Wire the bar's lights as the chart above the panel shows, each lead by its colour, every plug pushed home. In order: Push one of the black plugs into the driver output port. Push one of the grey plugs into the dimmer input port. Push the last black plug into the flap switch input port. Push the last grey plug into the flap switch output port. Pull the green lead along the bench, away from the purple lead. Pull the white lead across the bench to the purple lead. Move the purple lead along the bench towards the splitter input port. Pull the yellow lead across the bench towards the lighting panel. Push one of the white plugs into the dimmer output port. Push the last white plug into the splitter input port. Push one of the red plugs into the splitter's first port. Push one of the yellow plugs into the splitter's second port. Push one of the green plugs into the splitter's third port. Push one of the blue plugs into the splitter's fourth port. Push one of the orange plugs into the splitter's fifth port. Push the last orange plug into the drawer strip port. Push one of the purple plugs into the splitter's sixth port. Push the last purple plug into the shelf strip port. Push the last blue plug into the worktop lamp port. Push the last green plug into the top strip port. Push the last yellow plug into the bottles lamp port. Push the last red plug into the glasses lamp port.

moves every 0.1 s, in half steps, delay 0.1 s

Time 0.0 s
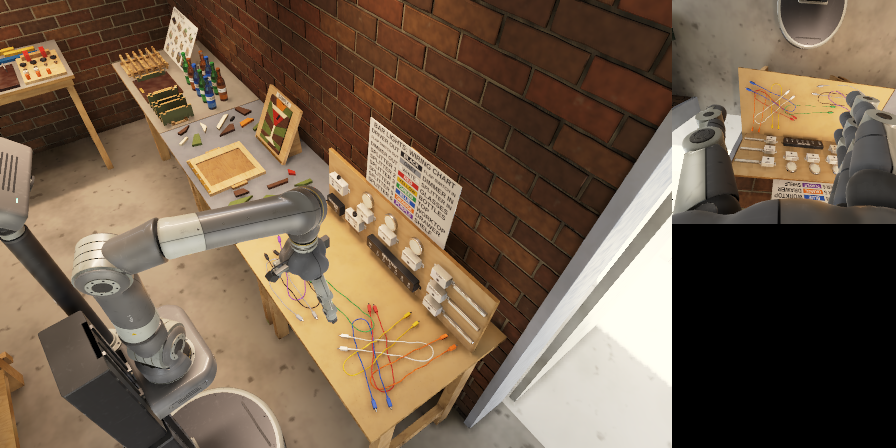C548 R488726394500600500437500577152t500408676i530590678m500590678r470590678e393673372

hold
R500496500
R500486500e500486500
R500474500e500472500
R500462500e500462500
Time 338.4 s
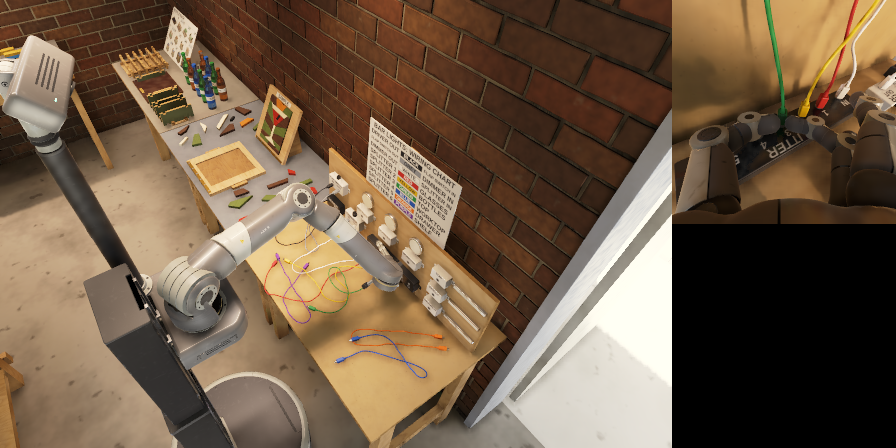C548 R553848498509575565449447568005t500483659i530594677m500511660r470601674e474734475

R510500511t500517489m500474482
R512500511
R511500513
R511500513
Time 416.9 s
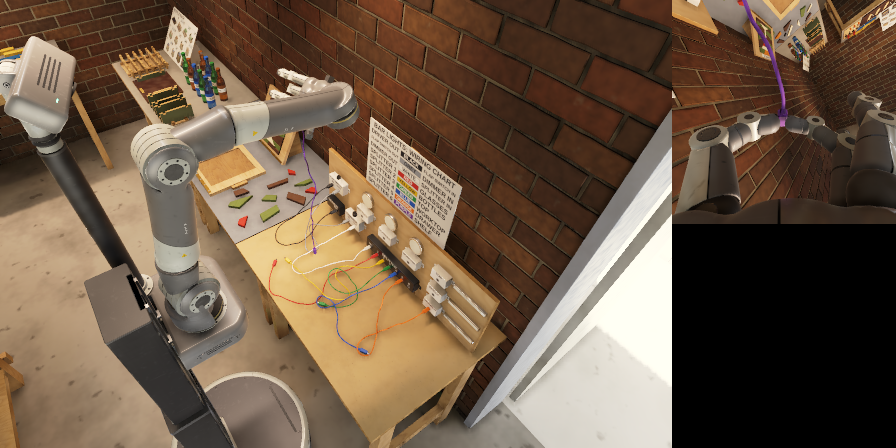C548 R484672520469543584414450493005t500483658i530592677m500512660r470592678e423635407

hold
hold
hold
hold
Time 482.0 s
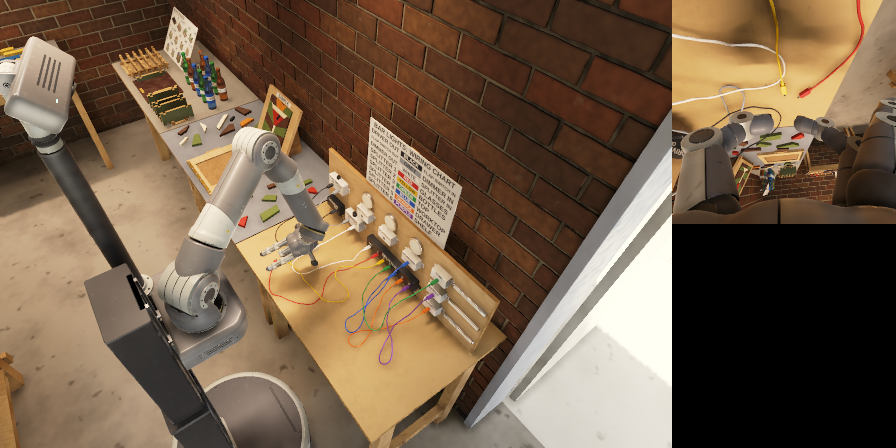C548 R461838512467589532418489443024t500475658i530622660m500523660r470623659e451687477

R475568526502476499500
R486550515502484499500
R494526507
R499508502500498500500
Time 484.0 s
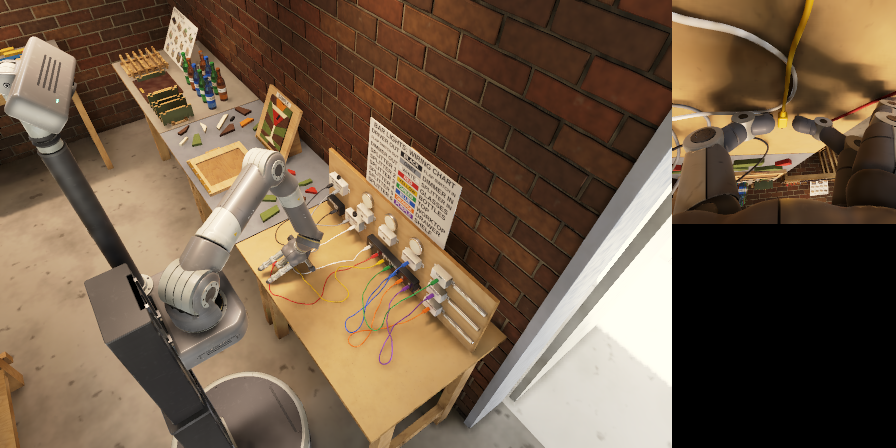C548 R455863518463589528426490434017t500478658i530621660m500519660r470622659e453707484

Rm500495500
Rt500503500m500495500
Rt500504500m500495500
Rt500504500m500495500
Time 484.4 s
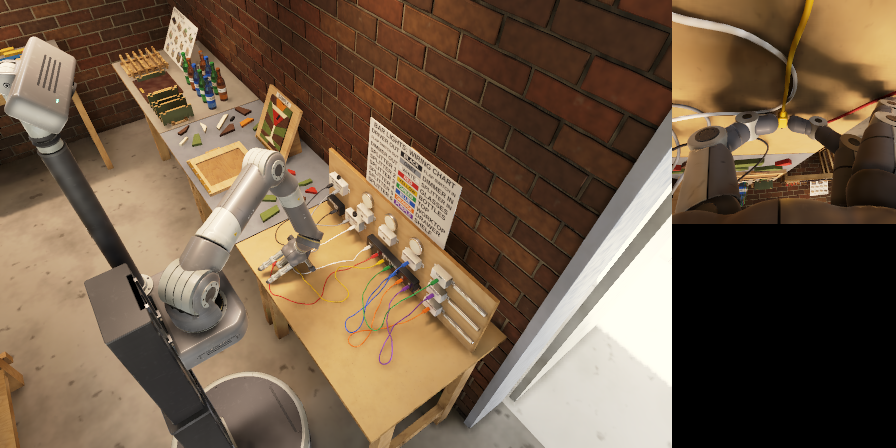C548 R455862518463589528426490434008t500482658i530621660m500513660r470622660e453707484

Rt500502499i500503497m500496498
Rt500503498i500501499m500494497r500501499
Ri500501499r500499500
Ri500501499m500494497
Ri500501499r500500499
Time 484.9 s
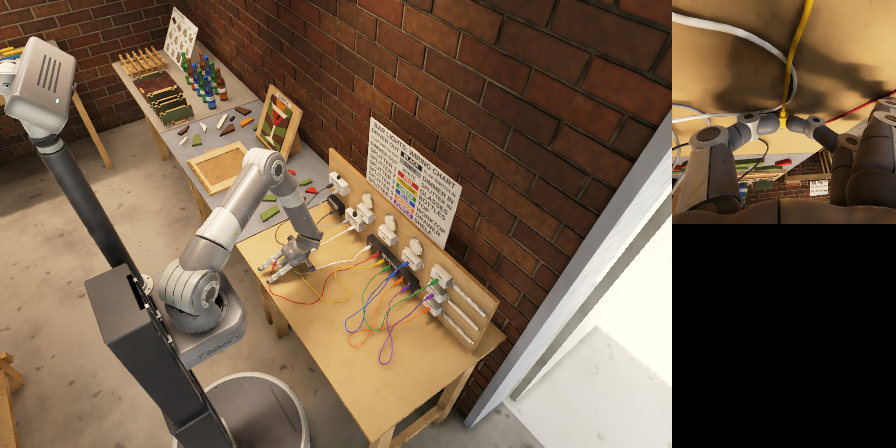C548 R455862518463589528426490434006t500483658i530619662m500512660r470619662e453707484

hold
hold
Rr500505496
R500490500
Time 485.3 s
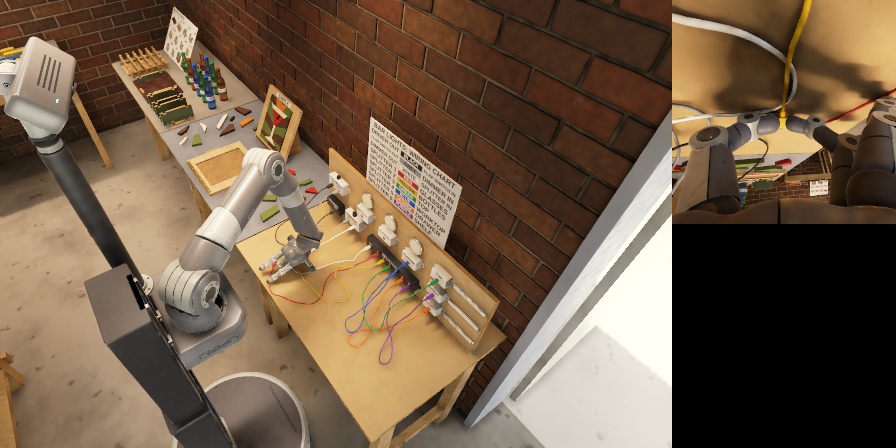C548 R455862518463589528426490434006t500482658i530619662m500512660r470615665e453707484

R500472500
R500454500501502498500
R501442502500504500500t500504498i500501499m500493497r500502499
R500430506499512502500i500500499m500493496r500499500
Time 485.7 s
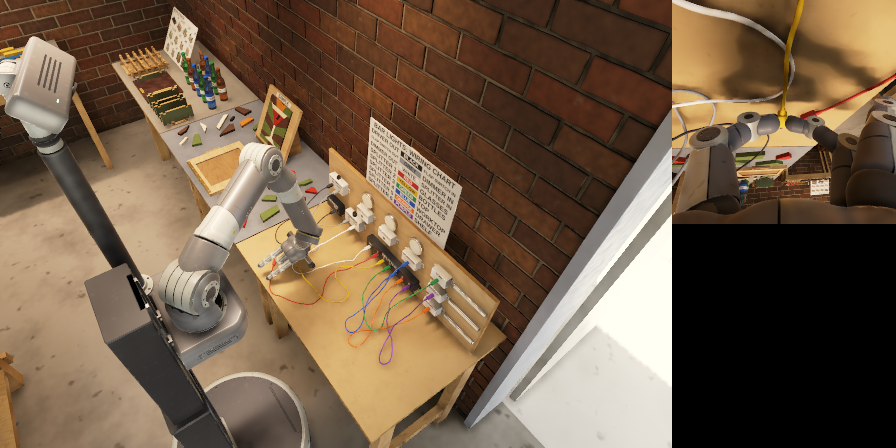C548 R455853519464589529425491435006t500483658i530617664m500511660r470618663e451699482

R503416513499526502500t500505498i500499501m500492496r500498502
R505404520497538503500t500506497i500499500m500491495r500494504
R508398525497548505500m500490495r500492505
R509398527498554506500t500507496m500489494r500494504
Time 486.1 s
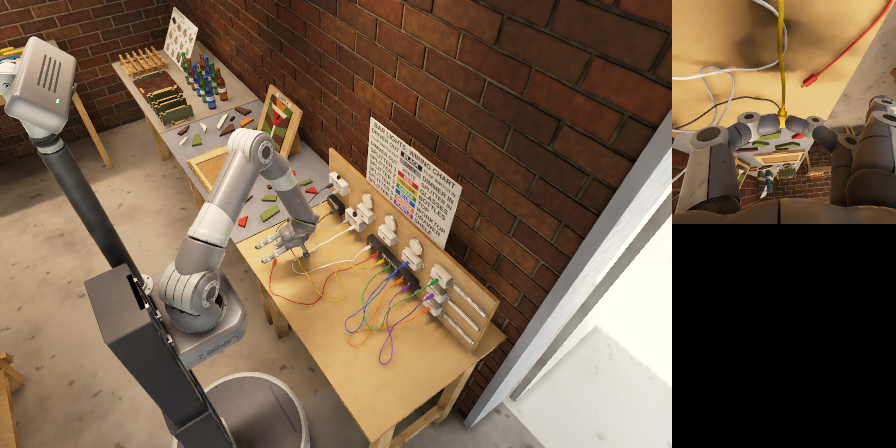C548 R457833523471589537410488458005t500483658i530613666m500511660r470612667e446680475

R509398527498556506500i500495503m500488494r500495503e460420455
R518410525498554508500t500508496i500493504m500488493e462432457
R532426521500554508500t500509495i500495504m500487492r500498501e475448460
R550450513500554508500m500486492
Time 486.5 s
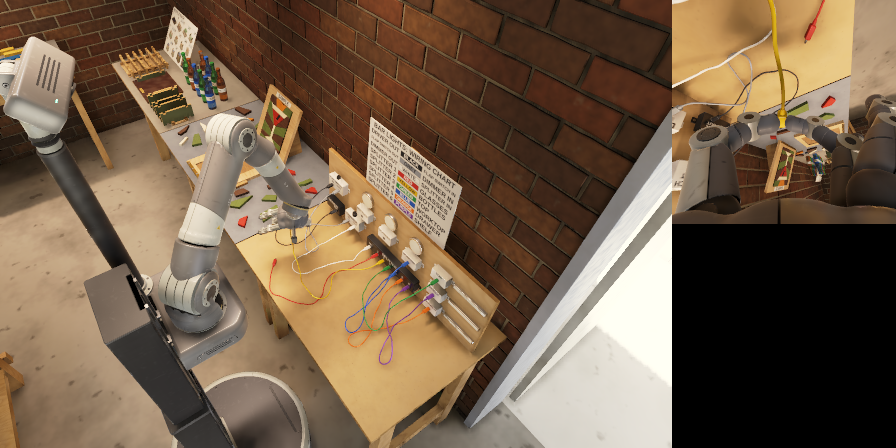C548 R461813528484588545402483499005t500483658i530608669m500511660r470608669e439665465

R569470506502554509500
R583488499502554507500t500510494i500499500m500485491
R590498496502554507500
R592502495504554507500t500511494i500499500m500483490r500499501
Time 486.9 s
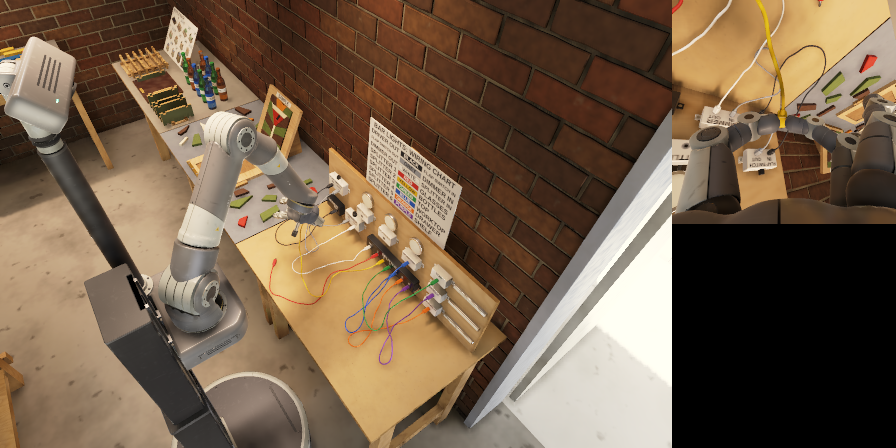C548 R479809529499587550411476539005t500483658i530607670m500511660r470607669e442664462

R594502496506554508500t500511493i500498501m500483489r500498501
R594506498505552505500
R594512504505546505500t500512492i500497502m500481488r500497502
R590518511505538503500e530534518
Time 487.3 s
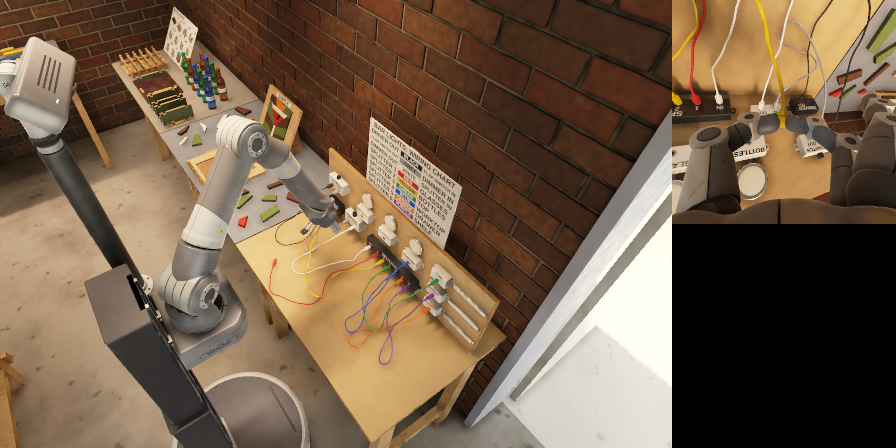C548 R500811529514585551434470569005t500483658i530605671m500511660r470605671e449668462

R583526515506526502500t500513492i500497502m500480487r500497502e532542521
R568526518504516501500e533542517
R552524516504510501500t500514491i500497501m500479486r500497501
R532514510502506501500
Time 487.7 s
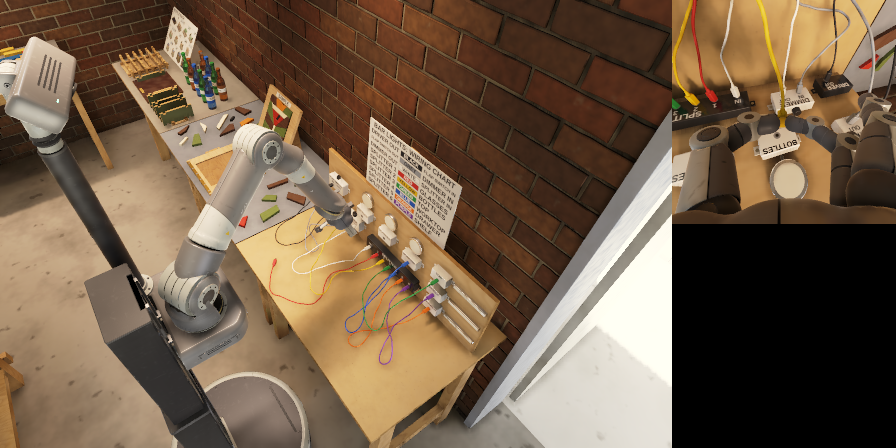C548 R515817532520584551446466577005t500483659i530602673m500511660r470602673e457676466

R515506504t500515491i500498501m500478485r500498501
Ri500498501r500497501
Rt500512493i500494503m500482489r500494503
Rt500508495i500493503m500487493r500493503
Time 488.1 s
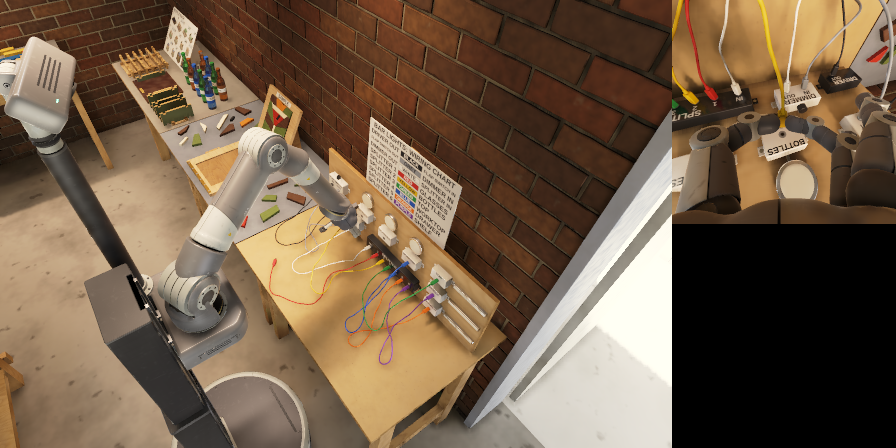C548 R517817533520584550447466578005t500483659i530599674m500511661r470598674e458677466

Rr500496502
Ri500498501
R503498505499498502500
R511496513498494506500e516508496
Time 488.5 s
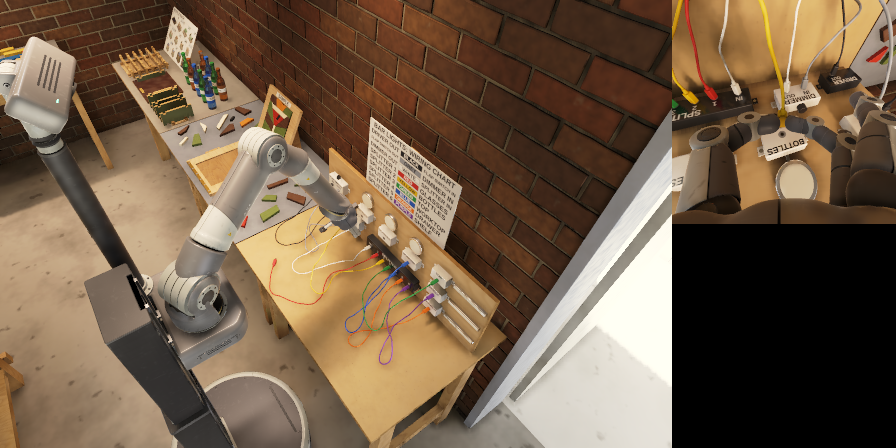C548 R517817533520584550447466578005t500483659i530594676m500511661r470594676e459677466

R521496514497494505500e517512498
R524498512
R518500511
R514500510
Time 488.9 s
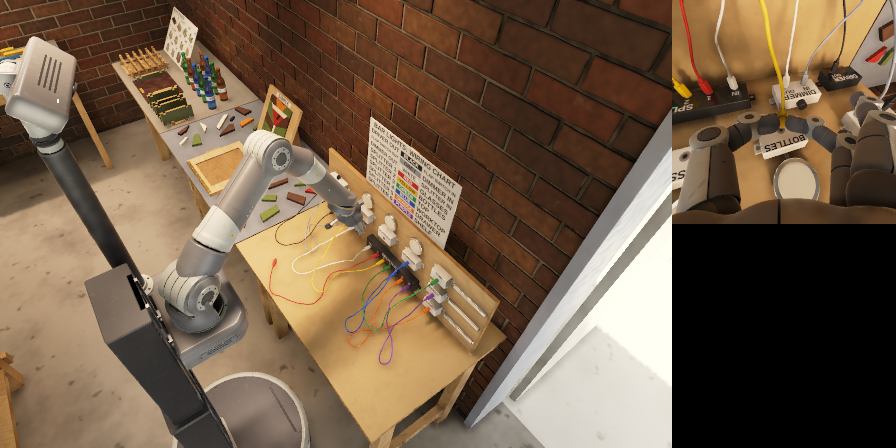C548 R522817536516585550446466577005t500483659i530594676m500511661r470594676e461680466

R510500509
R508500508
R507502506
R507500504
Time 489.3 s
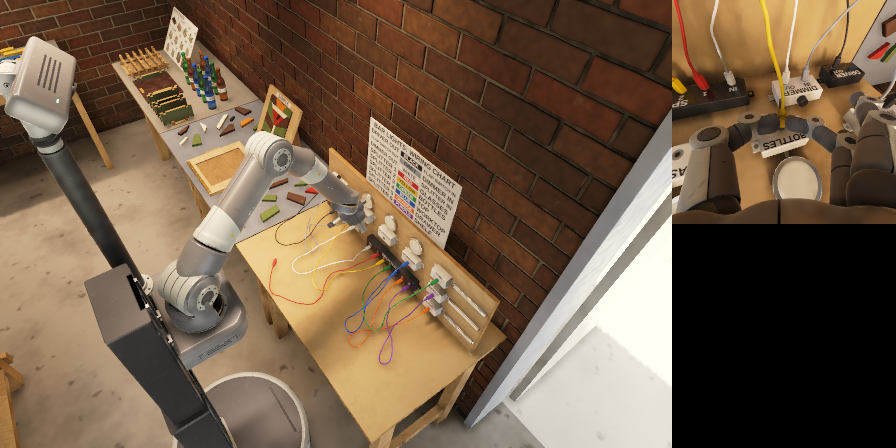C548 R524817538516585550446466577005t500483659i530594676m500511661r470594676e461682467

R507498504
R509498506t500510494i500501500m500484490r500501500
R511498507t500511493m500482489
R510498509t500513492m500480487
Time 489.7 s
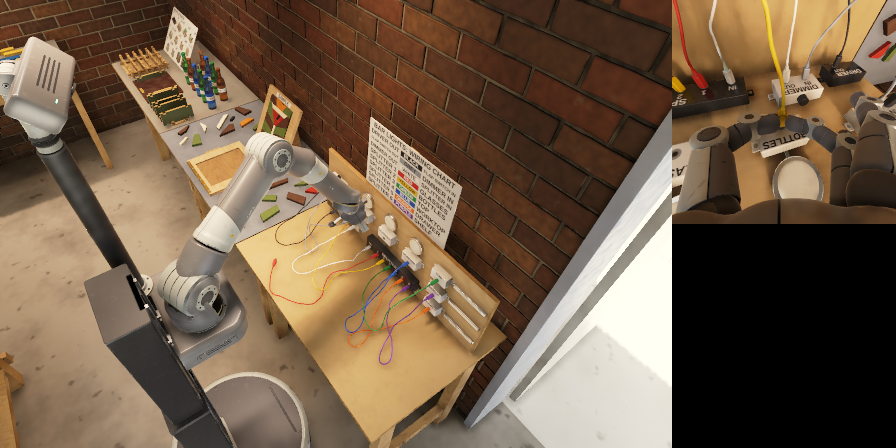C548 R524817538516585549446466577005t500483658i530595676m500511661r470595676e461682467

R510498509t500515491m500477485
R512498509t500516490m500475483
R513498512t500517489m500474481
R515498512
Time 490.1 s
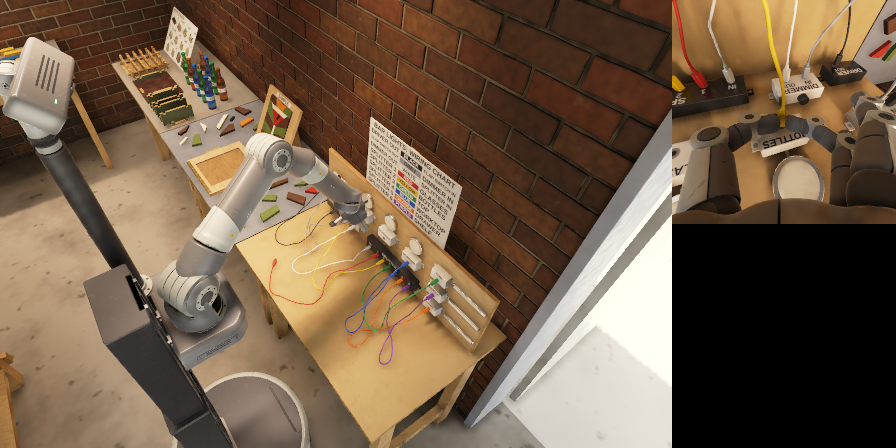C548 R525817539516586549446466577005t500483658i530595676m500511661r470595676e461683468

R517498513
R515498512
R515498512
hold
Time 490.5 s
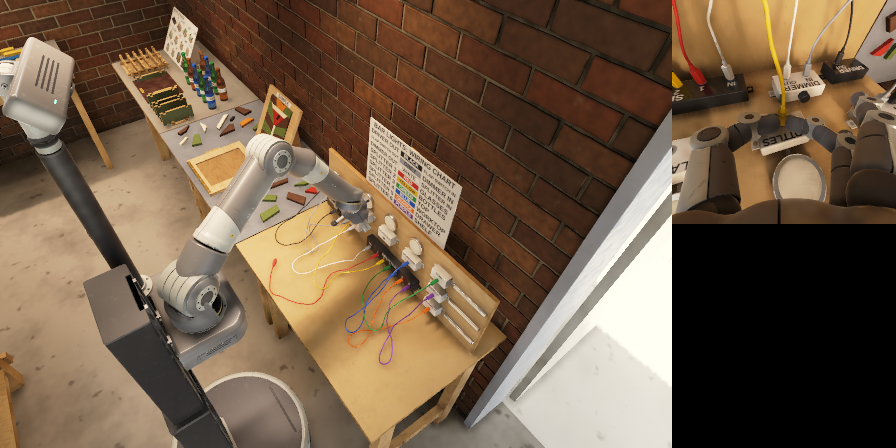C548 R526817539516586549446466577005t500483658i530595676m500511661r470595676e462684468

hold
hold
hold
hold
R503498505t500509495m500486492
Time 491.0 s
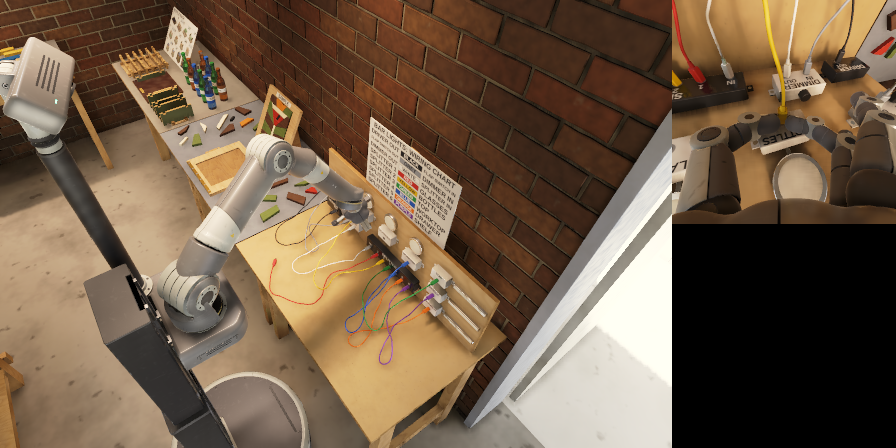C548 R527817540516585549446466577005t500483658i530595676m500511661r470595676e462684469

R499498504t500500499m500499500
Rt500498500m500501500
R498498499t500497500m500503500
R487486488t500496500m500505500
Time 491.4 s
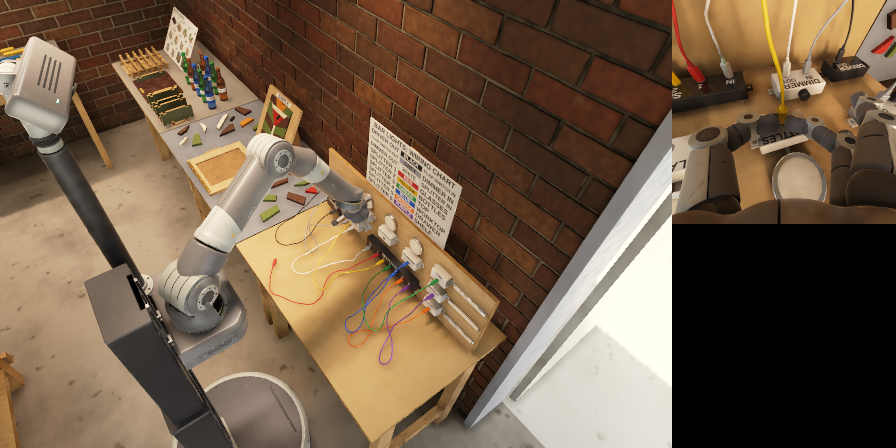C548 R527817540516585550446466577007t500481659i530595676m500512661r470595676e462683468

R474474473500498500500t500493500i500508496m500510500r500508496
R458468462i500517491m500509500r500517491
R441472456499494498500t500497500i500520488r500519488
R418488456495488495500t500499499i500519487r500516489
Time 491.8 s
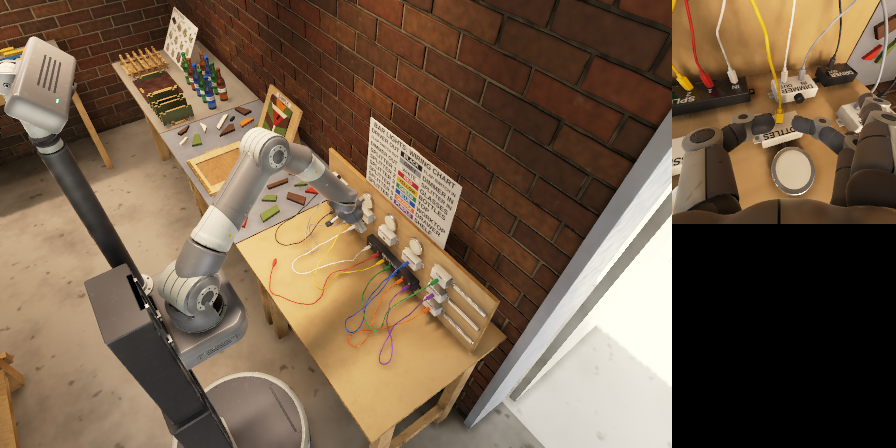C548 R518811532516585550444466575023t500475658i530610668m500521661r470610668e458673462

R398506457493484494500r500513490
R387516458494480492500i500508493r500509493e445470506
R386522462494478492500i500504496m500500499r500506495e430482523
R385530466494476492500i500503497
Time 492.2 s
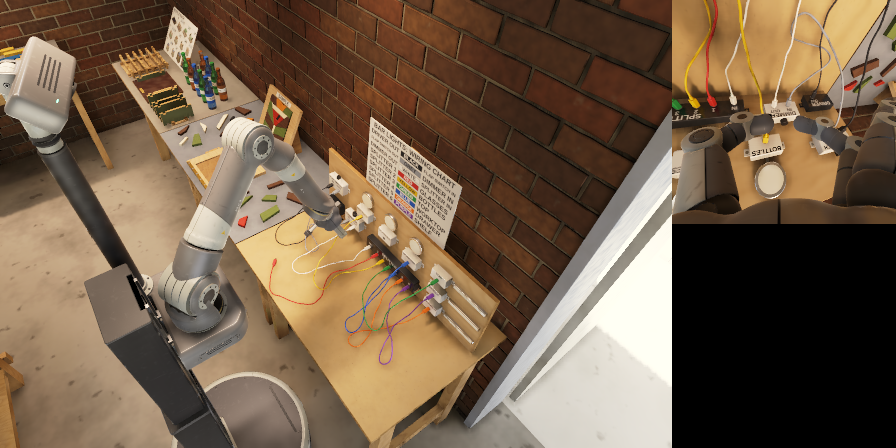C548 R494813523514586549431473568024t500475657i530621660m500522660r470623659e446666463

R388538471494472490500i500505496
R391546476494468490500r500501499
R392552480494466490500i500503497
R394558487494466490500
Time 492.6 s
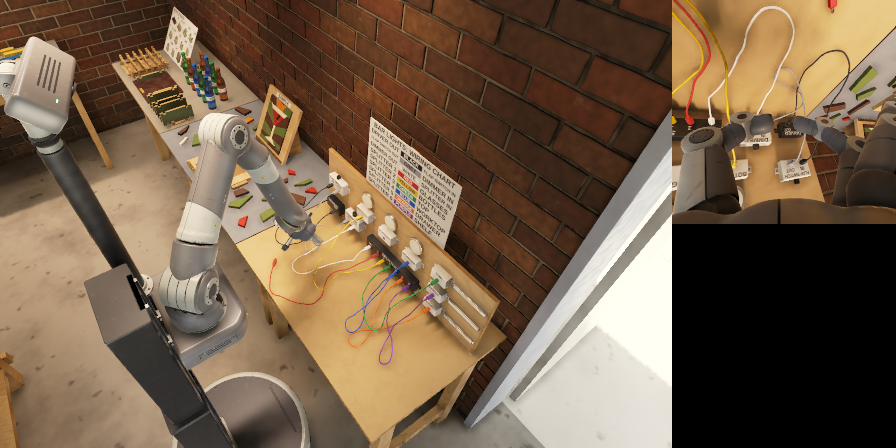C548 R470823518509587548416481550024t500475657i530624657m500522660r470624657e431670472

R397562490494466490500e424550553
R406566488496468493500e429556550
R417570487498470493500
R431574486500476494500
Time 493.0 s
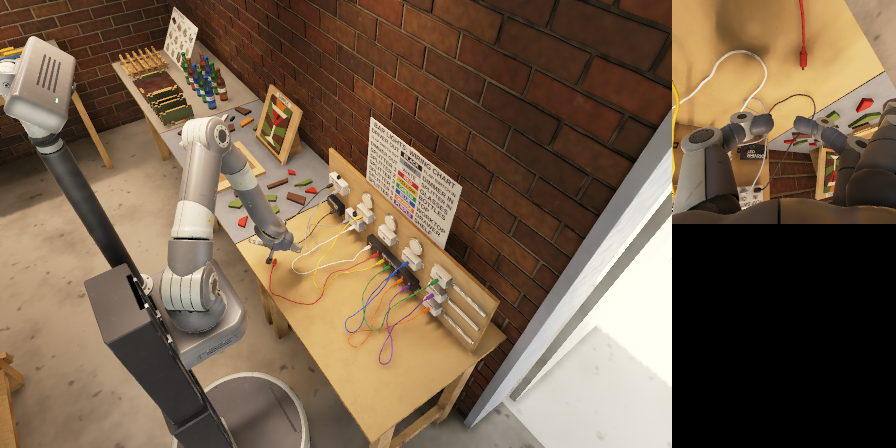C548 R449837515503588547405488528024t500475657i530624657m500522660r470624657e416682483

R445574488499482496500
R461562490499488498500
R477546492500494500500
R489526495
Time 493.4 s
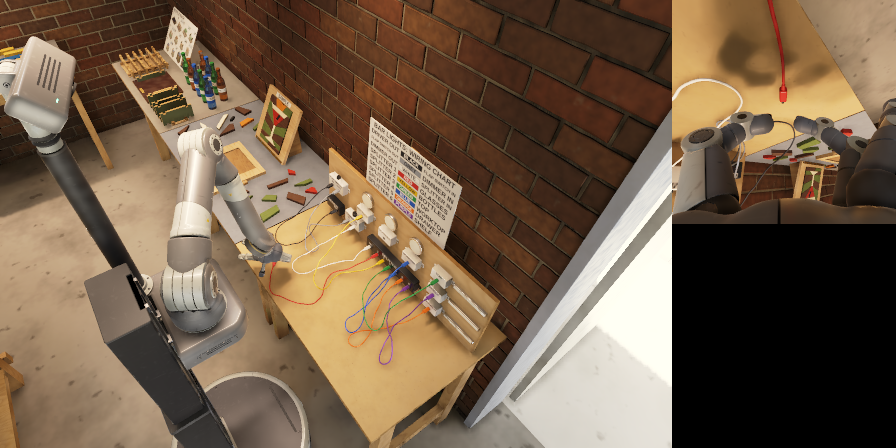C548 R440851513501589546402491519024t500475657i530624657m500522660r470624657e409696490

hold
hold
hold
R503514505500498500500
R504530509498498499500
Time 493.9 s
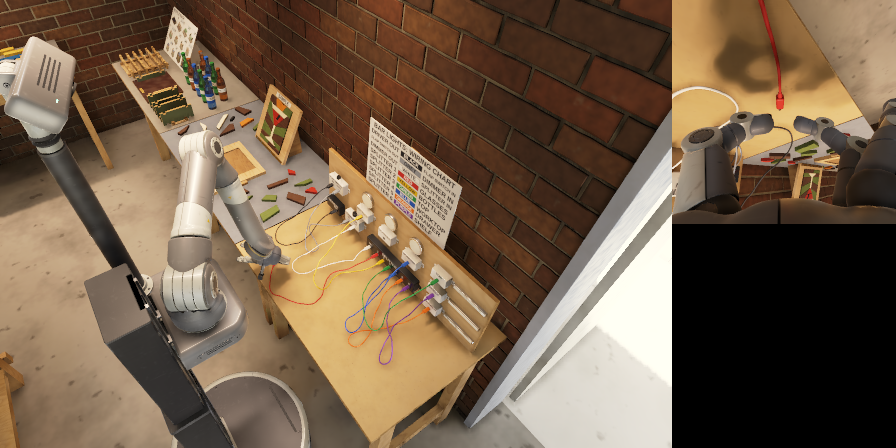C548 R439852513500589546402491519024t500475657i530624657m500522660r470624657e410698490

R502536509498498501500
R500534506
R499530502
R500522500
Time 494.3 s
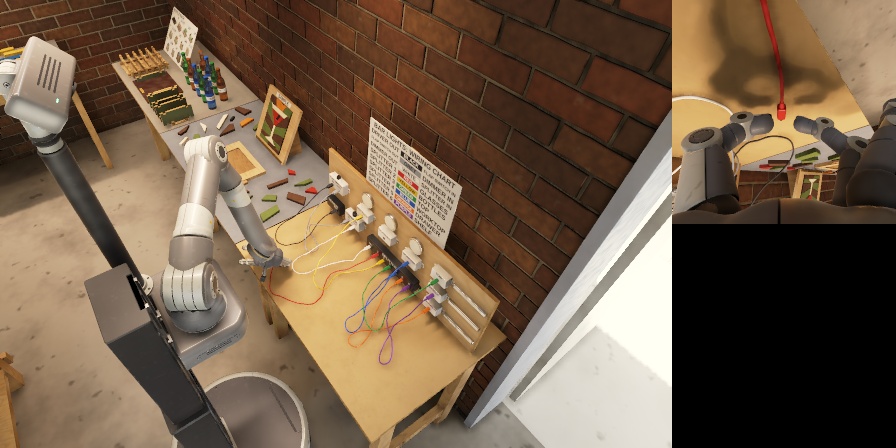C548 R440860515499589545402490518024t500475657i530624657m500522660r470624657e411705493

R500512500
R500504500
hold
Rt500504500m500496500
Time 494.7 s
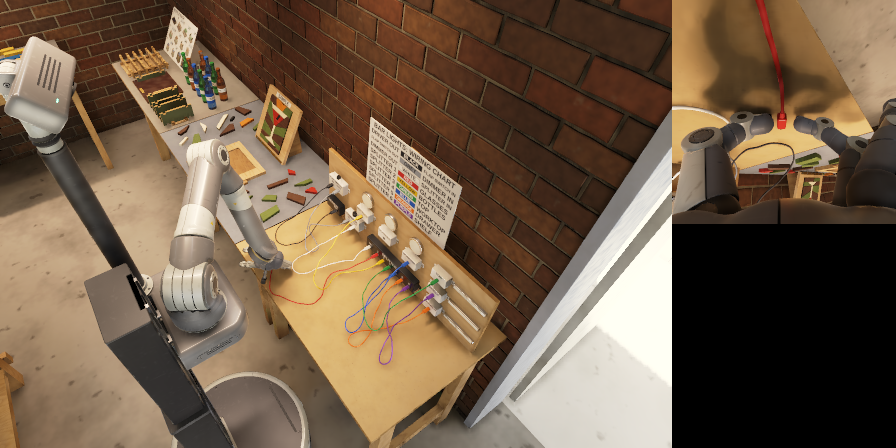C548 R440863515499589545402490518024t500475657i530624657m500522660r470624657e411707493

Rt500505500m500495500
hold
Rt500504500m500495500
Rm500495500
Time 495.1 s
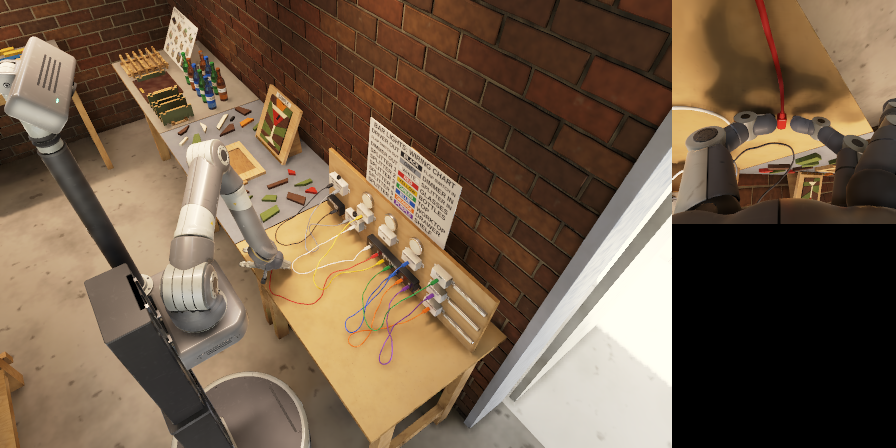C548 R440863515499589545402490518014t500480658i530624657m500517660r470624657e411707493

Rt500503500m500495500
Rt500504500m500495500
Rt500504500m500495500
Rt500502498i500499501m500496497r500499501
Ri500496503m500496497r500497503
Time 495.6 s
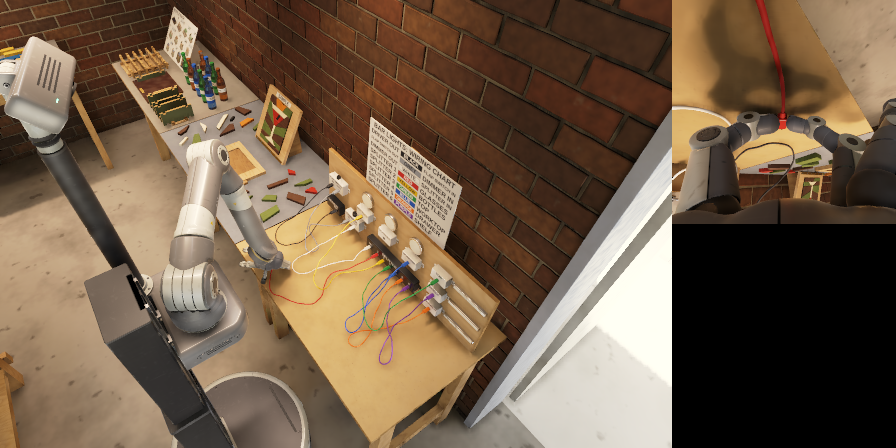C548 R440862515499589545402490518007t500483658i530624657m500513661r470624657e411707493

Rt500503498i500495504m500494497r500495504
Ri500495504r500495505
Rt500504499i500496503m500494498r500495504
Ri500496503m500493497r500496503
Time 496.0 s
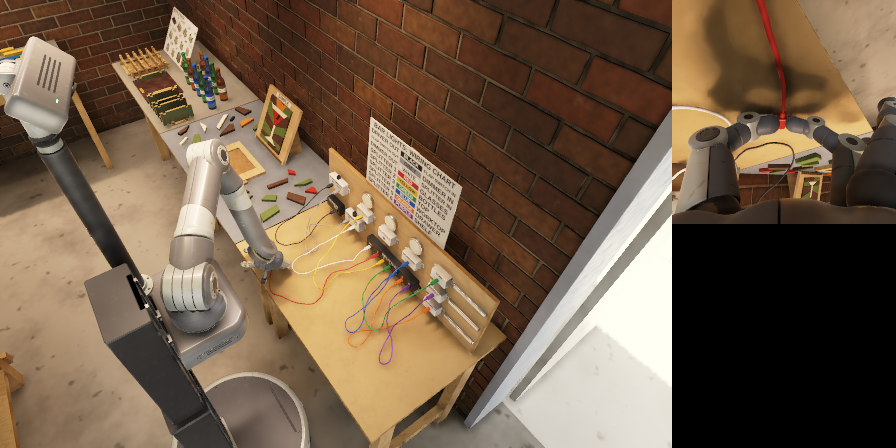C548 R440862515499589545402490518006t500482658i530619661m500512660r470620661e411707493

Rt500505498i500496503
Rt500504498i500498502m500494497r500498501
Rt500501499i500501500m500498499r500501500
Rt500499500i500502498m500501500r500502499
Rt500497500m500502500
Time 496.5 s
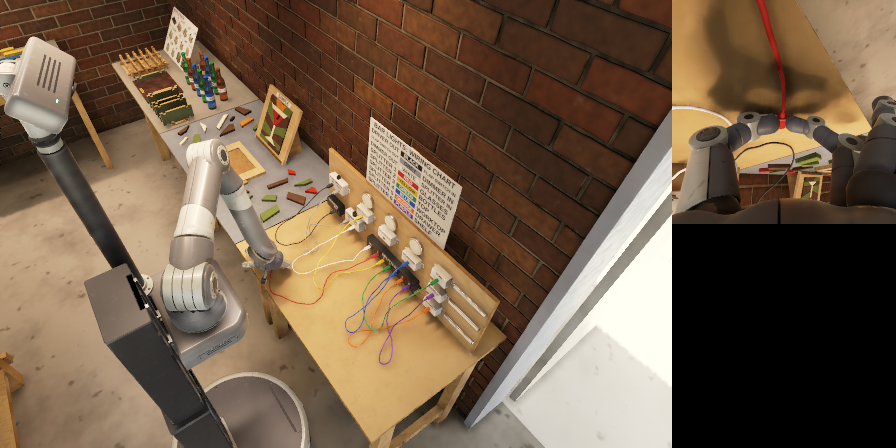C548 R440862515499589545402490518006t500483658i530617663m500512660r470618663e411707493

Rt500496500m500504500
hold
Rt500499500i500502499m500503500
Rt500501500i500504497m500502500r500506495
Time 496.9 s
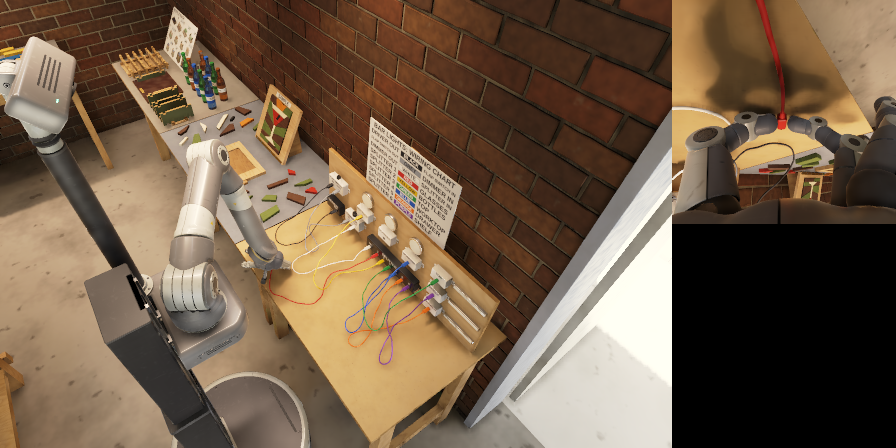C548 R440863515499589545402490518013t500479658i530618662m500516660r470615665e411707493

Ri500505496r500509492
R501500504i500504497e494502500
R502500507i500503498r500508493
R500500506i500502499m500501500r500505496
